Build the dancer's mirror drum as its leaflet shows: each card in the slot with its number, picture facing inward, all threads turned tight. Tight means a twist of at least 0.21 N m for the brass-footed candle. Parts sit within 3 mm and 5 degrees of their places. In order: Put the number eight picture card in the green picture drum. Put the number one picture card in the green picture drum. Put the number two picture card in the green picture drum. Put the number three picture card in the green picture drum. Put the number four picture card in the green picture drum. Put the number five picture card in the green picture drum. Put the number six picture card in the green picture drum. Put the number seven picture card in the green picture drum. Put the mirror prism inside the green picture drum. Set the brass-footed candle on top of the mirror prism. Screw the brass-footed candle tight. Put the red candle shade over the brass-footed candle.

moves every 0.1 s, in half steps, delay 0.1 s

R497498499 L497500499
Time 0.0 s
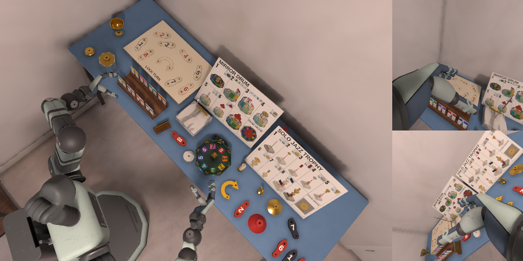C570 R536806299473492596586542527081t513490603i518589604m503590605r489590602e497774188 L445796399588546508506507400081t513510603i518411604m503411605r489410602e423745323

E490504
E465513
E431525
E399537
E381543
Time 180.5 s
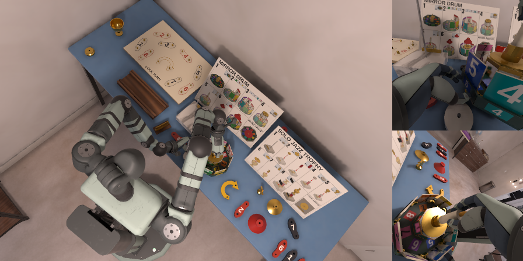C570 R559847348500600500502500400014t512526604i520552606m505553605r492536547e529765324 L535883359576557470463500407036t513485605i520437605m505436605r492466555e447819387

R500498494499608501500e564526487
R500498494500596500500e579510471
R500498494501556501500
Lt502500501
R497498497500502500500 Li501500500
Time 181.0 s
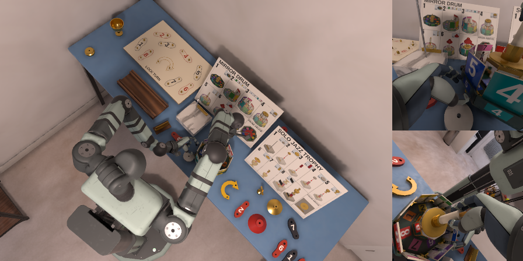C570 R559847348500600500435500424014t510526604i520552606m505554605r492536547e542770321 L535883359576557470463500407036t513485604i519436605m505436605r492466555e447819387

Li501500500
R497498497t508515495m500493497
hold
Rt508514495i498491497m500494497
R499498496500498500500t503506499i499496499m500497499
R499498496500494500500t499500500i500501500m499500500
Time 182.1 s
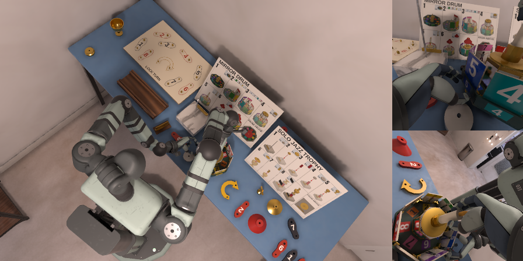C570 R559848348500600500464500407019t510524604i520555606m505556605r492536547e537768322 L535883359576557470463500407036t513485605i520437605m505436605r492466555e447819387

R499498496500392500500t502492500i499510499m500509500r500499504
R501500496501390499500t502490500i499513499m500511500r500498505e453458490
R501500496503390500500t502491500i500510500m500510500r500498505e479458482
R501500496501392501500i500505500m500505500r500499504e510458473
R501498496501392499500r500500503e525456466 Lt501501500i500501500
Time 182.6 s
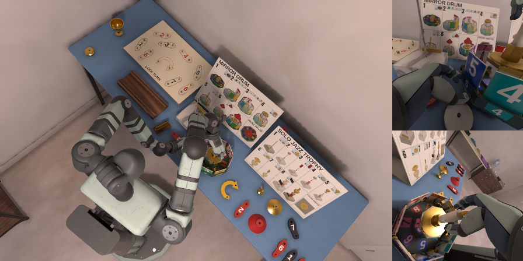C570 R558848348499600500558501419043t512513604i519568605m505568605r492534553e524757321 L535883359576557470463500407036t513485605i520436605m505436605r492466555e447819387

R501496499501392499500
R501498499501390499500t500499500
R500498497503392500500
R500500497503390500500 Lt501500500
R501500499501390501500
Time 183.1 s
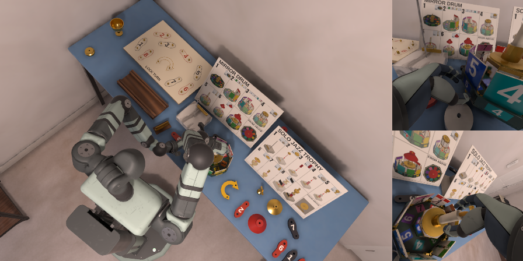C570 R558847348500600500600500504046t512510604i519569605m505569605r492534555e527744311 L535883359576557470463500407037t513485605i520436605m505436605r492466555e447819387

R501498499501390501500e573476435
R501498499503394500500e582484429
R501500496503398500500e561488439
R501498499503402500500e545494452
R500496500503402500500
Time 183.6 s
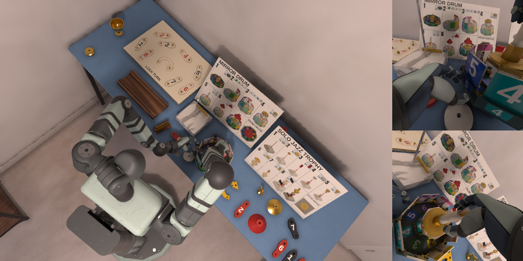C570 R558848347500600500555501584046t512510604i519569605m505569605r492534555e541737295 L535883359576557470463500407036t513485604i520436605m505436605r492466555e447819387

R503496500501400501500e575524450
R504498499501396501500 Lt501500500
R504500499501404504500
R504506499499444516500
R504510499493480527500
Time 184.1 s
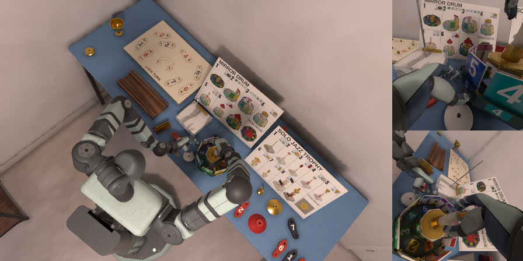C570 R559847348498600500473500596046t512510604i519569605m505569605r492534555e557742285 L535883359576557470463500407036t513485604i520436605m505436605r492466555e447819387

R504512499490496533500 Lt501499500
R506512500490500533500
R506514500489500531500
R506514500490500530500
R504518499492500531500
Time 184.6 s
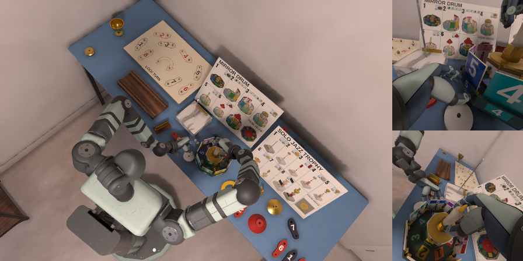C570 R559851348470595490469500595046t512510604i519569605m505569605r492534555e566753284 L535883359576557470463500407036t513485604i520436605m505436605r492466555e447819387

R504524499490500533500 Li499500500
R504536499489500531500
R506538500490502527500 Lt502499500
R503524500496502516500
R499506499 Li501500500
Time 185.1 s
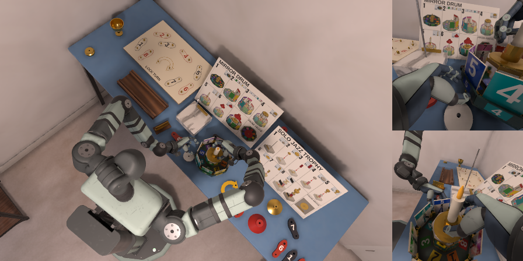C570 R560859348446582483470500595046t512510604i519569605m505569605r492534555e575770285 L535883359576557470463500407036t512485604i519436605m505436605r492466555e447819387

hold
R497498497500500500500
hold
hold
R499510499 Lt502500501i501501501
R497520497
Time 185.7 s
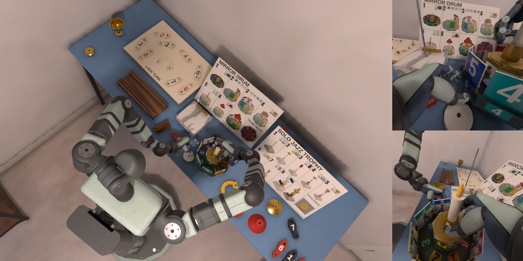C570 R559859348446582483470500595046t512510604i519569605m505569605r492534555e575772285 L535883359576557470463500407036t512485604i520436605m505436605r492466555e447819387

R497516497499498501500
Lt502500500
R500500497500500500500
Li501500499
hold
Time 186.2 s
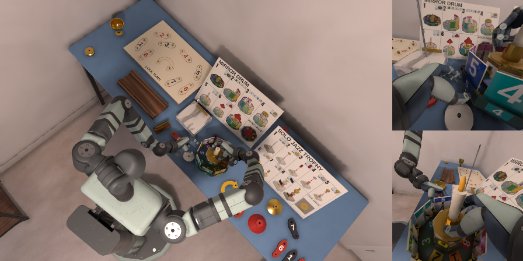C570 R559862348445582482469500595046t512510604i519569605m505569605r492534555e576775286 L535883359576557470463500407036t513485605i520437606m505436605r492466555e447819387

hold
R499498499
hold
R499496499 Li500499500
hold
R499498499
hold
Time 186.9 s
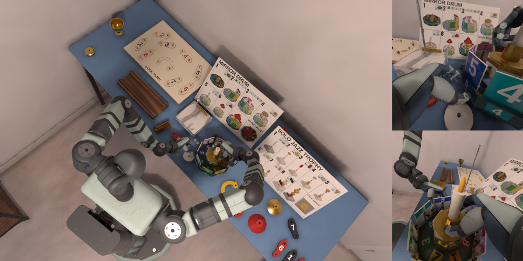C570 R559861348445582482469500595046t512510604i519569605m505569605r492534555e576774286 L535883359576557470463500407036t513485605i520436605m505436605r492466555e447819387

Lt501501499
Rt500504500i500497500m500497500
Rt500505500i500495500m500495500
Rt500505500m500495500 Li500500501
Rt500504500i501495500m500495500
Rt500504500i501496500m500495500 Lt502501501
Rt500504500i500496500m500495500
Rt500504500i500496500m500495500 Li500499500
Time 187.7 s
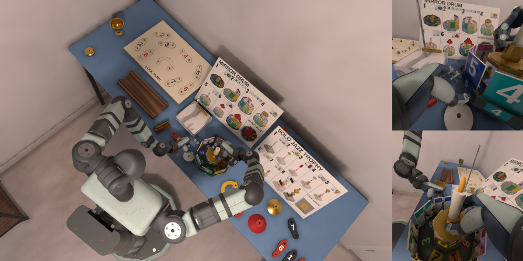C570 R559861348445582482469500595033t512516604i520562605m505562605r492534555e576774286 L535883359576557470464500407036t513485604i520437606m505436605r492466555e447819387

Rt500504500i500496500m500495500
Rt500499500i500496500m500498500
Ri500496500m500501500
Ri500498500m500501500
Rt501515497i499495499m500493498
Rt502526493i498490497m499487496r500500497
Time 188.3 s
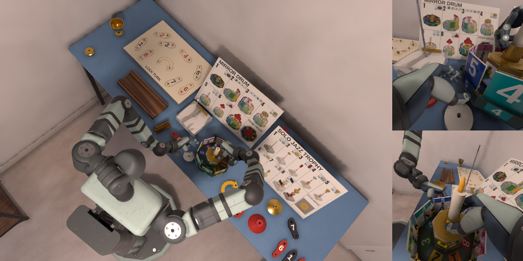C570 R559861348445582482469500595028t512517604i520557605m505559606r492534555e576774286 L535883359576557470463500407036t513485604i520436606m505436605r492466555e447819387

Rt502518496i499493498m500491497
R499498499500508500500t502519494i499491497m500490496 Li501500499
R500498497500522500500t503523492i499489496m500489495r500500498
R499498496500532500500t503525491i498488496m499488495r500500498
R499498496500536500500t504524492r500500498
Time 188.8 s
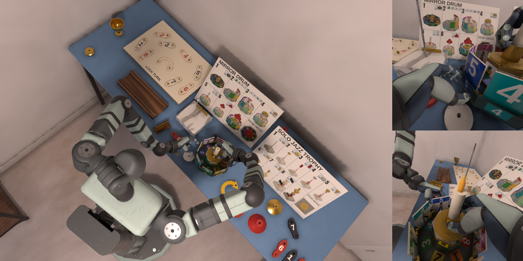C570 R559861348444582488479500598023t511521604i520556605m506557605r492534551e576773285 L535883359576557469463500407036t513485604i520436605m505436605r492466555e447819387

R499498496500538500500t506527490i498487496m499486494r500500498 Lt501502501
R499500496500538500500t507530488i498485495m499484493r500500498
R499500496501536499500t508533486i498483494m499482492r500501498 Li500500501
R499500496500538500500
R500500497500538500500r500501499 Lt502502500
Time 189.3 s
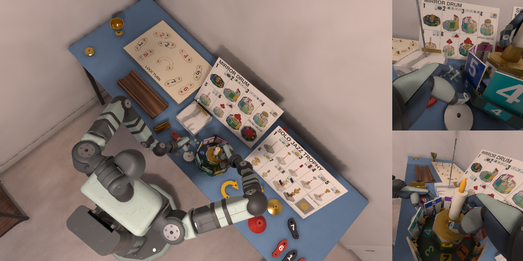C570 R559861347443582506511500599022t508522603i521556605m504557606r492534548e577768277 L535883359576557470463500407036t512484605i520436605m505436605r492466555e447819387

R500500497501538501500t511532486m500481491r500501499 Li499501500
R499500499501538501500 Lt503503500
R499500499500538500500t514531487i496483493m500480490 Lt503505500
R499500499501538499500 Lt504506501
R500502497501540499500t517531487m500479489r500501499 Lt504507501
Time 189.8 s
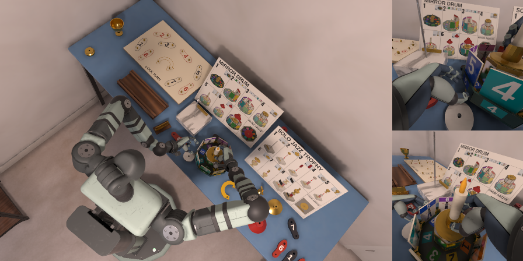C570 R559861347448582523542501591022t504523602i521556605m505559606r492536547e577766273 L535883359576557470463500407032t511481604i520437605m505436605r492466555e446819387

R500502497501532501500 Lt505508501
R499502499501518501500t519531487i496482493 Lt506509501
Lt507510501
hold
Rt517532486 Lt507510501
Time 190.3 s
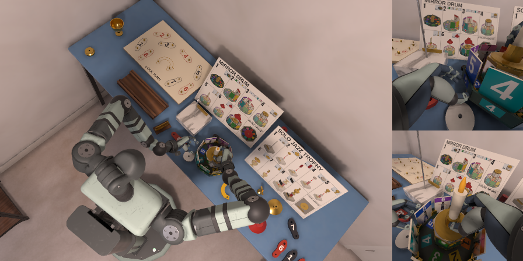C570 R559861347453582532556500583022t507522603i520557605m507557605r492537546e577765271 L535883359576557470463500407033t511482604i520437605m505436605r492466555e446818387

Rt510517495i498490497m498490496 Lt508510501
Rt499500500i501500500m500499500 Lt508511501
Rt500499500i500501500m500501500
Rm501501500 Lt508508500
Rt502500500i499501500 Lt508503500
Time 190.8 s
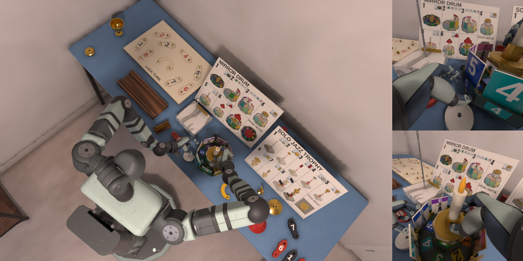C570 R559861347453582532557500582026t504520603i521558606m507559606r492537546e577765271 L535883359576557469463500407043t513492605i519437605m505436605r492466555e447819387

Rt502500500m500501500 Lt507499500
Rt502496500i500504500m500505500 Lt506497500i501499500
Rt505492501i500509499m499509499r500499504 Lt506495500
Rt506490501i500510499m499509499r500497505 Lt506494500
Rt505493501i500506500m499505500r500498506 Lt505493500i501499500
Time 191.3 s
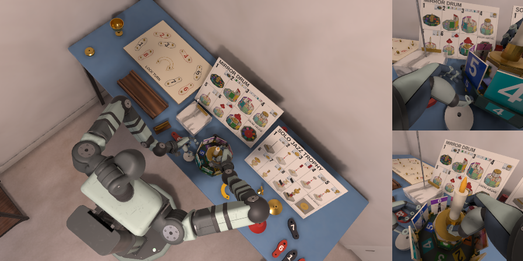C570 R559861347453582533557500582038t508514604i520565605m506566605r492536548e577766271 L535883358576557469463500407043t514492605i520437605m505436605r492466555e447819387

Rt503497500r500499505 Lt505492500
Rt501500500r500500504 Lt504492500
R504492496 L499498501t504492500
R511482491 L489498506t503492500
R527464479 L470480516
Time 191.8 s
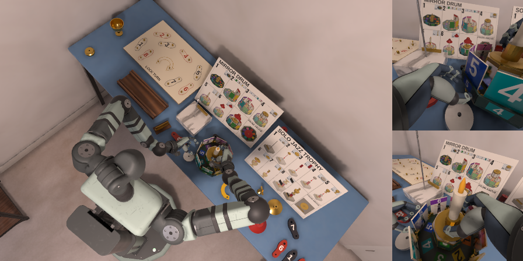C570 R560860347453582533557500582046t512510604i520569605m506569606r492534555e577766271 L534883359576557469463500407036t516485605i521436605m505436605r492466555e446819387

R549446462 L446446528t498499500i499500500
R565442443500504500500 L435422543t496502500
R568456429501508501500e491484407 L435420554500502500500t496503500e408422533
R566480419504512501500 L438424565e398418523
R560506411506516503500 L442428572500504503500e397414513
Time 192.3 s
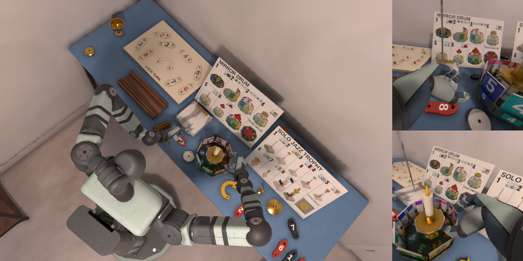C570 R574849334454581536560500580046t512510604i520569605m506569606r492534555e575758253 L521868369576557469462500407035t514484605i520436605m505436605r492466555e432806394

R555524405506520506500 L445430575500504503500t499501500
R552530402506522506500e494514455 L444430577500504503500
R549528402506520506500e497502489 L444430574
R551526401506522503500e501504501 L442428575500504500500
R552528402506522503500e507516499 L442430575501506501500
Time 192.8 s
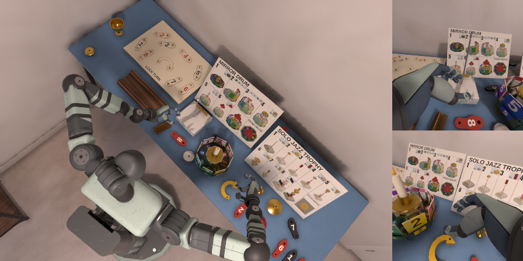C570 R589855309457577548574498568046t512510604i520569605m506569606r492534555e574762238 L507849388574559467460500408036t513485605i520436605m505436605r492466555e405786392

R552528402506522506500e508528486 L442430575
R552528402506522506500e506536469 L445428575500504503500
R551528401507522504500e507544470 L446428574500504503500
R552528402507522504500e507548473 L445428575501504501500
R552528402506522506500 L445430575501504501500
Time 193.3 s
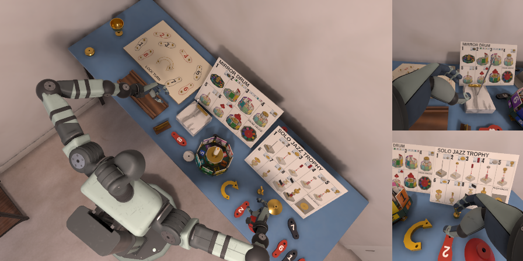C570 R604862284465572560586498552046t512510604i520569605m506569606r492534555e575768233 L492831408572560465456500410036t513485605i520436605m505436605r492466555e384780382

R552530402506522506500 L444428577500504503500
R549534405507520504500 L445428572500504503500
R544550416506518503500 L456442555
R534574438504516501500 L476472527
R520570460501510501500
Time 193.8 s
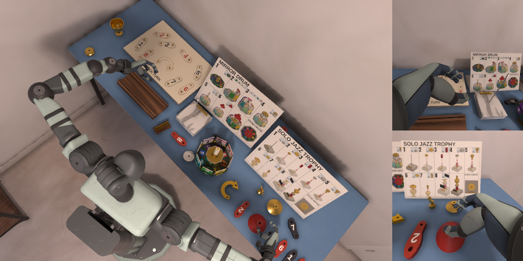C570 R617872261474568569593500536046t512510604i520569605m506569606r492534555e574785222 L480815426570561463453500412036t513485605i520436605m505436605r492466555e379778378

R508536483 L500500500
R501508496500502500500
hold
hold
hold
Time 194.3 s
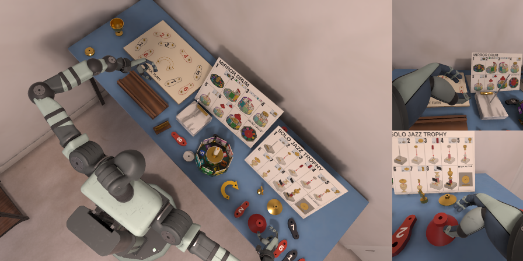C570 R619880257475567570594500533046t512510604i520569605m506569606r492534555e571796217 L480815426570561463453499412036t513485605i520436605m505436605r492466555e379777378

hold
Rt501498501i499503501m499496498
Rt501492501i497510501m498484490
Rt500485500i495516499m499473476
Rt500483499i495516498m500473465
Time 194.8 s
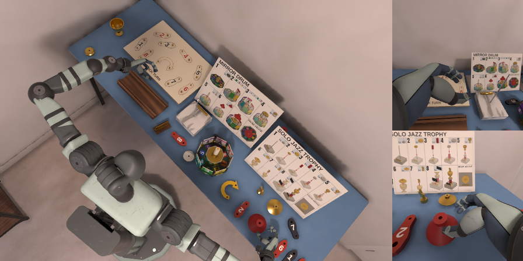C570 R619880257475567570594500533049t513505605i519576607m504558599r492534555e571795217 L480815426570561463453500412036t513485605i520436605m505436605r492466555e379777378

Rt500487498i495510497m502486470
Rm501495481
Rm500499493
Rm500499497
Ri500501500
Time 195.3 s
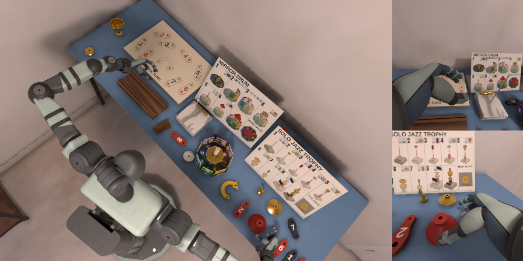C570 R619880257475567570594500533060t513490603i513588603m505537563r492534555e571795217 L480815426570561463453500412036t513485605i520436605m505436605r492466555e379777378

hold
Rm500500499
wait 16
R497500503t500502501i500498501
R490508518t500509502i500490502
R485518535501500499500t500512501i500487501
R485522535t500514501i500486501
R487520527t500505501i500496501
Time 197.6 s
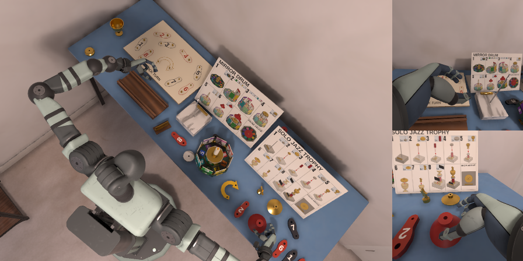C570 R617883262476567571595500533045t513499605i513578605m505537562r492534555e571796217 L480815426570561463453500412036t513485605i520436605m505436605r492466555e379777378

R490516518t501517500i501484500m500500498r500500498
R493514516t500500499i500498500m500499500r500500501
R496508510m500500501r500500501
R497502503t499496499i499503499m500500501
Rt500499500i500502500
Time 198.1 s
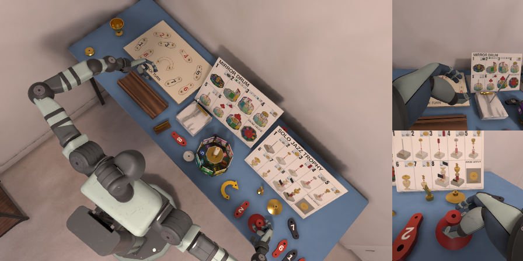C570 R615886266476567571594500533036t513506604i513571606m505536562r492534556e571799216 L480815426570561463453500412036t513485605i520436605m505436605r492466555e379777378

hold
Rt500502500i500498500
Rt500505500
hold
Rt500505500i500495500
Rt500504500i500495500
Rt500504500i500495500
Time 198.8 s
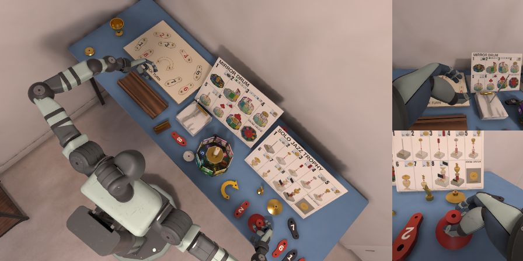C570 R615886266476567570594500533028t513511605i513567605m505537562r492534556e571799216 L480815426570561463453500412036t513485605i520436605m505436605r492466555e379777378

Rt500504500i500495500
Rt500504500i500495500
Rt500504500i500495500
Rt500504500i500494500
Rt500505500i500499500
Rt500505499i500495499r500500499
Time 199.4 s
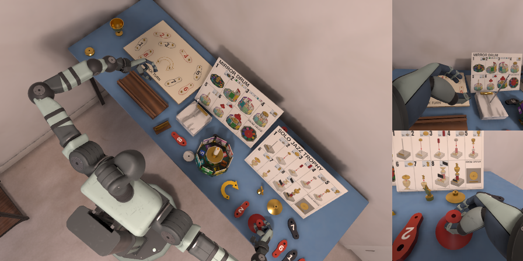C570 R615886266476567570594500533019t513516605i513560606m505537562r492534556e571799216 L480815426570561463453500412036t513485605i520436605m505436605r492466555e379777378

Rt500510498i501490497m500500498r500500497
Rt501514497i502484496m500500497
hold
R499492499t501515496i502485496m500500497r500500498
R499480499r500500498
R499442499m500500497r500500498
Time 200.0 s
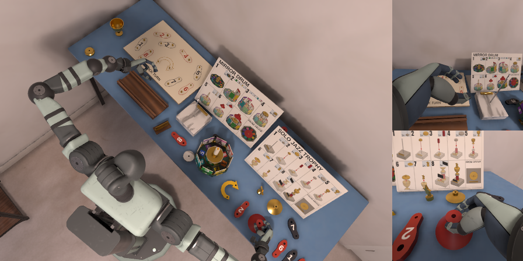C570 R615886266476567570595500533017t513518605i513558605m505537559r492534552e571799216 L480815426570561463453500412036t513485605i520436605m505436605r492466555e379777378

R497406500
R494384506500498500500t501515497m500500497r500500498
R490388516500494500500
R479406544500484500500
R466430571500474500500m500501498r500501498
